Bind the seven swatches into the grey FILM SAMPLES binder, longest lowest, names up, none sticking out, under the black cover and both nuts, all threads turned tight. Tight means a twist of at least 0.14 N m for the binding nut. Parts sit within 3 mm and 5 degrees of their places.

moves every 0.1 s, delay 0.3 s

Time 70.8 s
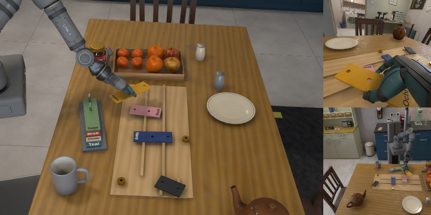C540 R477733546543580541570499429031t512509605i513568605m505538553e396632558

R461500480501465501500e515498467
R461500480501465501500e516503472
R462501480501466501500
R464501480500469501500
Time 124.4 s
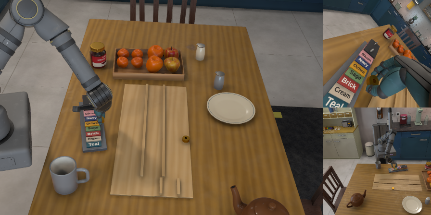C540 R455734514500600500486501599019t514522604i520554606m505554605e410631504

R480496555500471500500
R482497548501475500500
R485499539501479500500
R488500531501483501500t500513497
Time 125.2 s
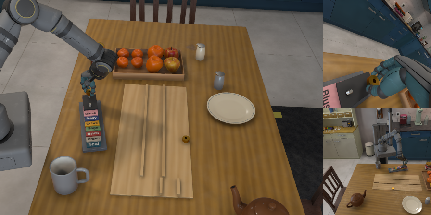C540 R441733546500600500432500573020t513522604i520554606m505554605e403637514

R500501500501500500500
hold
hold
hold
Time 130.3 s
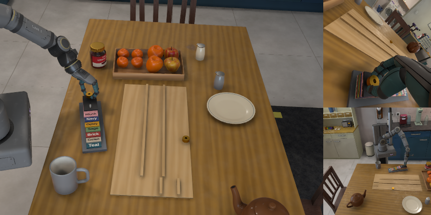C540 R441739547499600500582500443019t512522604i520554605m505554605e369646523

R501501501500568500500
R501500500500567500500
R502500500500563501500
R502500500500555501500
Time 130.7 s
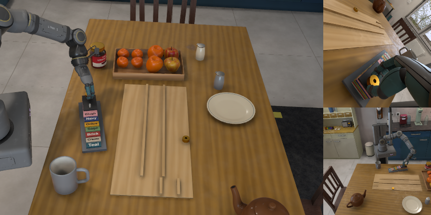C540 R440739548500600500518500402019t513522604i520554605m505554605e383657528

R502500500500537501500
hold
R502500500500507500500
hold
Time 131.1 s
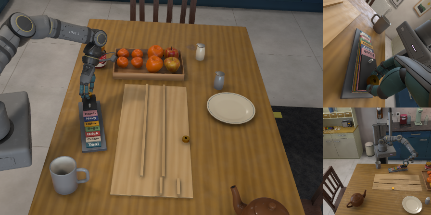C540 R440739548499600500451500413019t513523604i520555606m505554605e397662526

hold
R501500499
Rt501509498i499494498m500496498
Rt500501500i500500501m500499500
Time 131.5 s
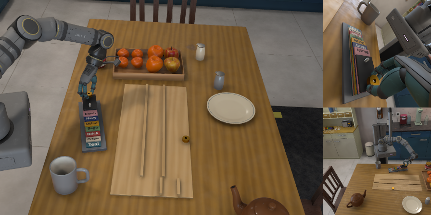C540 R441739548499600500442499419019t513523604i520554606m505554605e398662526

Rt500499500i500501500m500501500
Rt500499500i500502500m500502500
Rt500498500m500502500
Rt500498500i500503500m500503500
Rt500493500i500507500m500508500
Rt500495500m500506500
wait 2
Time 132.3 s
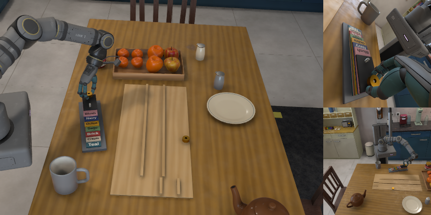C540 R441739548499600500442499419026t513519604i520558606m505558605e398662526

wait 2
R501497499500491500500
R501493500500475500500
R501490500500457500500
R501488500500443500500
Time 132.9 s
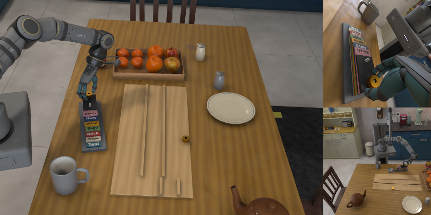C540 R441739548499600500442499419036t513515604i520564606m505563605e398662526

R500490500500435500500
R500493499500431500500
R499496499500430500500e446469492
R500498499500430499500
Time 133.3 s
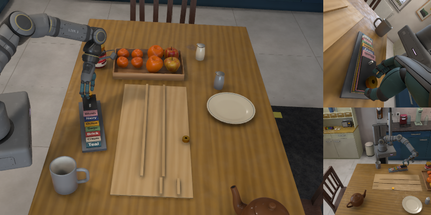C540 R441736548499600500487500401036t513515604i520564606m505563605e387656527

R499499499500430499500
R500499499500430499500
R499500499500430500500
R499500499500430500500
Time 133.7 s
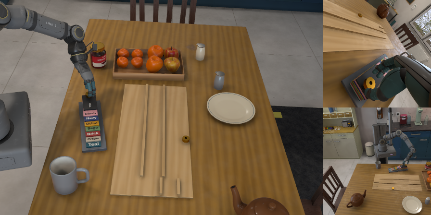C540 R441735548499600500561500421036t513515604i520564606m505563605e370645523

R499500499500430500500
R500500499501430500500
R500500499501430501500
R500499500501430501500e558473474
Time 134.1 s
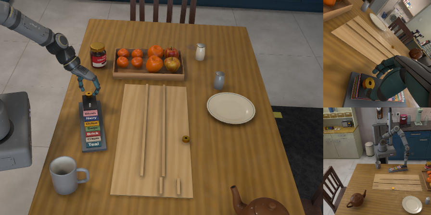C540 R441735548500600499599500490036t513515604i520564606m505563605e367634515

R500498500502430501500
R500498501502430501500e558492480
R501498500502430501500
R501499499501430501500
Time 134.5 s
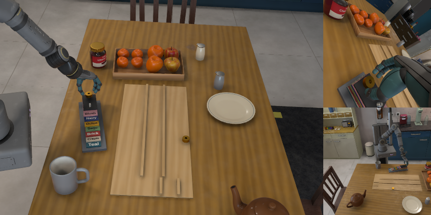C540 R441735548500600498576501565036t513515604i520564606m505563605e384624508

R501500497500431501500e535522508
R502500496499431501500
R503500496499431501500
R502500497499430501500
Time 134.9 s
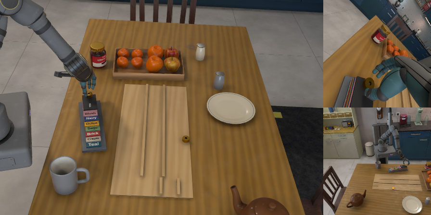C540 R440735549501600500506500600036t513515604i520564606m505563605e398627506

R502500498500430501500
R501500498500430501500
R501500498500431501500
R501500499499431501500
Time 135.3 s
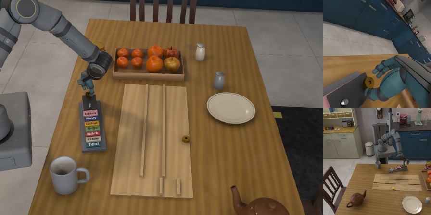C540 R441735548501600500432500573036t513515604i520564606m505563605e407637511

R501500499500431500500
R501501500500431500500
R500503500500431500500e484526519
R500506500500431500500e470525524
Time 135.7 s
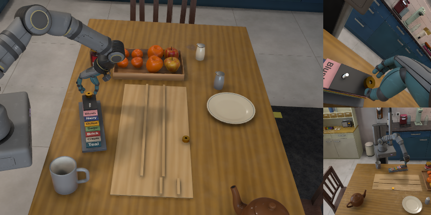C540 R441735548500600500400500502036t513515604i520564606m505563605e410649516

R500507500500434500500e458522526
R500508500500439500500e450519524
R500505500500453500500e457514518
R500503500500471500500
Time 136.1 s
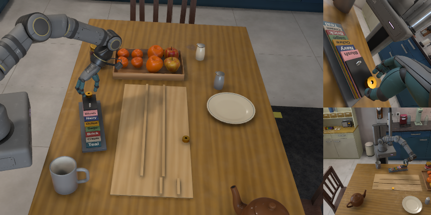C540 R441737548500600500429500430036t513515604i520564606m505563605e402658523

hold
hold
hold
hold
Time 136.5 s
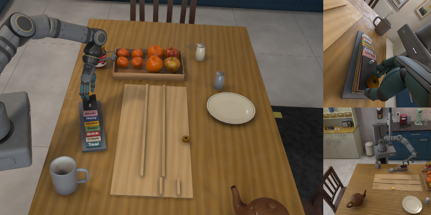C540 R441738548500600500472500404036t513515604i520564606m505563605e391661527

Rt500503500i500496499m500498500
R500499499t500505500i500493499m500495500
hold
Rt500504500i500496500m500495500
Rt500503500i500496500m500495500
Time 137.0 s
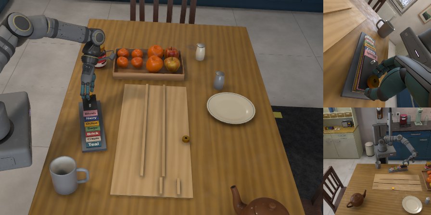C540 R441739548500600500473500404031t513517604i520561605m505561605e391661527

R500500500t500503500i500496500m500495500
Rt500503500i500496500m500501500
Rt500499500i499500500m500499500
Rt500506499i499497499m500496498
Rt501512497i499493498m500491497
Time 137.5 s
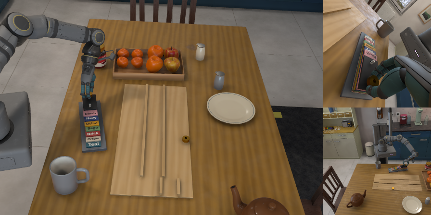C540 R441738548500600500473500404022t513521604i521556605m505557606e391661527

Rt501518495i499490497m500490496
hold
Rm499490496
hold
R500499499500503500500
R500499499500517500500m500490497
R500499499500534500500
R501500499500551500500t500511497i498494499m500493498
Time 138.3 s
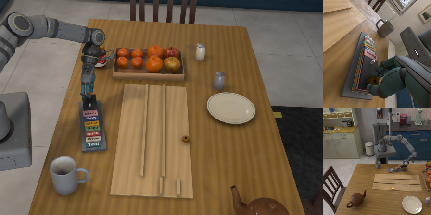C540 R441739548500600500473500404019t513523604i521555605m505556605e391661527

R501500499500561500500
R501499499500567500500t501513496i498493498m500492497
R501499499500569500500t501515496i499492498m500491497
R501500499500570500500t502517495i499491497m500490496
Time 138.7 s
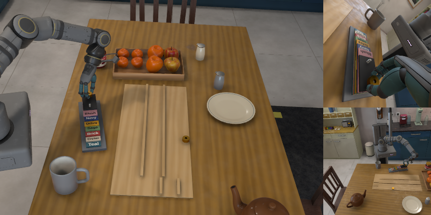C540 R441739548500600500438500421019t513523604i520555605m505556605e399662525

R501500498500570501500t501514496i499492498m499491497
R500500498500570500500t502516495m499490496
R500499498500570500500i499491497
R500499499500570500500t502517495e483467494
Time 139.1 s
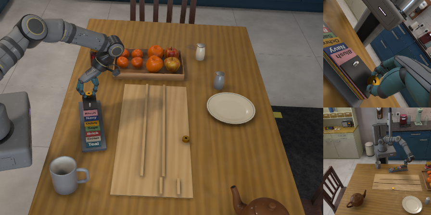C540 R441739548500600499401500488019t513523604i520554605m506556605e404656522

R500499498500570500500
R501500498500570500500
R500499498500569500500e470469492
R500500498500569500500
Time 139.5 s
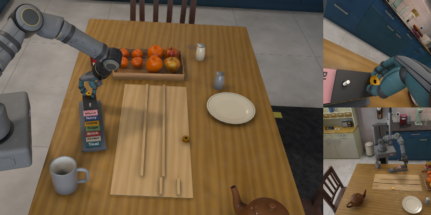C540 R441739548500600500423500564019t513523604i520554605m505555605e399645520

R500500498500569500500e462474492
R500500498500570500500
R500500498500570500500e459483493
R500500498499570500500
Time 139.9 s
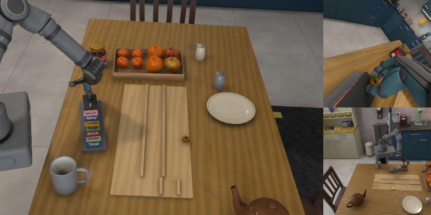C540 R441739548500600500492500600019t513523604i521554605m505555605e389635517

R499500498499569500500
R499500498499569500500
R499500499500569500500
R499500500500569499500e482516511
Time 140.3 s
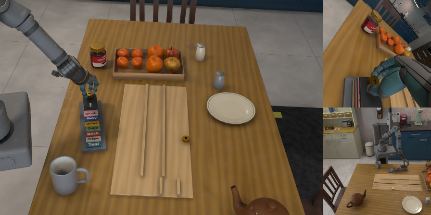C540 R441739548500600500567500574019t513523604i521554605m505555605e377631514

R499500501500569499500
R499500501499570499500
R500500502499570500500
R500500502500569500500
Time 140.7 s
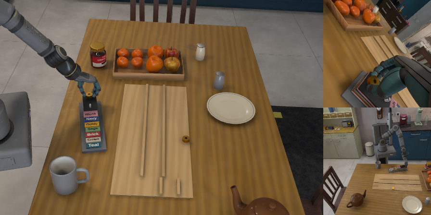C540 R441739548499600500600501504019t513523604i521554605m505555605e370634517

R500500502500569500500
R500500501500569500500
R501500501500569501500
R501500500500569501500
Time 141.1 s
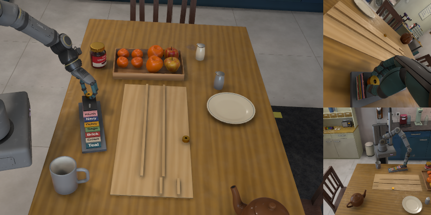C540 R441739548500600500572500430018t513523604i521554605m505555605e376645523

R502500500500568501500
R502500500500564500500
R502500500500556500500
R502500500500538500500
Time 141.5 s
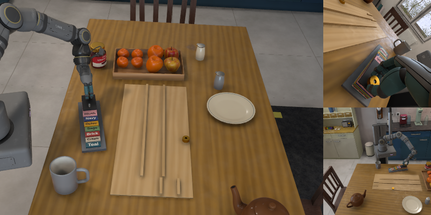C540 R440739548500600500500500400019t513523604i521554605m505555605e390655526

hold
hold
Rt500511497i498495499m501493498
Rt501513496i498494498m501492497
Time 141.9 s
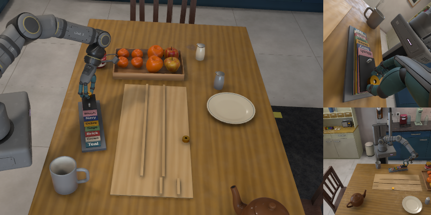C540 R441739548500600500444500417018t513523604i521554605m505555605e400659525

Rt501515495i498493498m500491497
R501500499500500500500t500508498i499496499m500495498
Rt500500501i501500500m499500500
Rt500499500i501501500m500501500
Rt500499500i500501500m500502500
R501500499t500498500i500502500m500502500
Rt500497500i500503500m500503500
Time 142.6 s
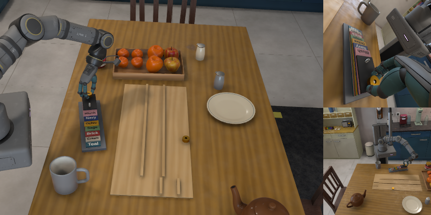C540 R441739548500600500442500419023t513521604i521556605m505557606e400659524

Rt500494500i500507500m500506500
Rt500495500
hold
hold
hold
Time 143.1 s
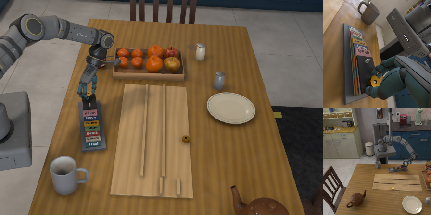C540 R441739548500600500442500419033t513516604i520562605m505563606e401660524

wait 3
R500497500500491500500
R499493500500474500500
R499490501500455500500
R499488501500441500500
R499490500500432500500
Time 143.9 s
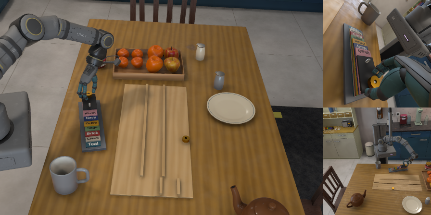C540 R441739548500600500443500418035t513515605i520563605m505564606e400659524

R499493500500429500500e448468497
R499496499499427500500
R500498499499427500500
R500499499500427500500
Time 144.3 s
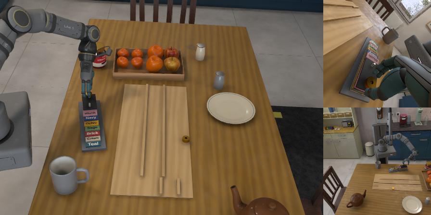C540 R441736549500600500509500400035t513515605i520563605m505564606e385650525

R500499499500427500500
R499500499500427500500
R498500499500427500500
R498500499500427500500
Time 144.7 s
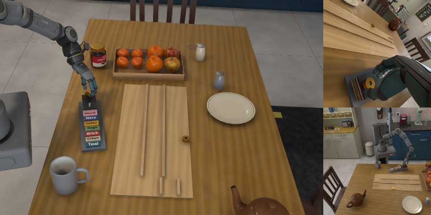C540 R441735549500600500580500440035t513515605i520563605m505564606e372638519

R499500499501427501500
R499500499501427501500e528484488
R500499499501427501500
R500499500501428501500e542498496
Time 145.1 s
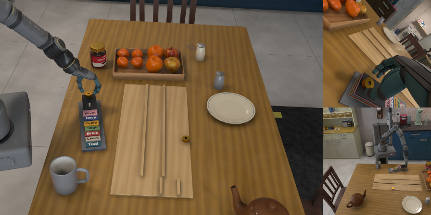C540 R441735548500600499598500520035t513515605i520563605m505564606e371629513

R500499499501428501500
R500499499501428501500e542516507
R501500498501427501500
R502500498500427501500
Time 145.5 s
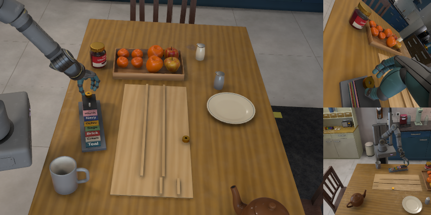C540 R440735549501600499551501586035t513515605i520563605m505564606e384627511

R503500497500427501500e536534513
R503500497500428501500
R503500498500428501500
R502500498500428501500
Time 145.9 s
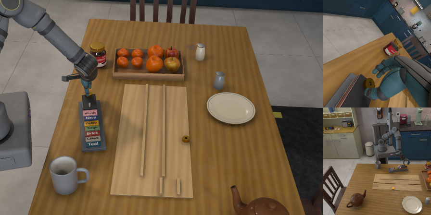C540 R440735549501600500470500595035t513515605i520563605m505564606e396635515

R501500499499428501500
R501500499499428501500
R501500499500428501500
R501499499500428500500
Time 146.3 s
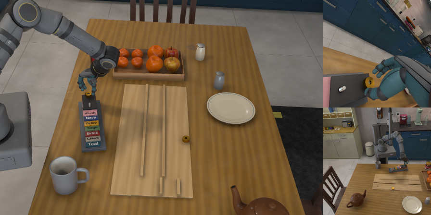C540 R440735548500600500409500541035t513515605i520563605m505564606e404647518

R501499500500428500500
R500500500500428500500
R500501500500428500500e462509517
R500503500500427501500e445509518
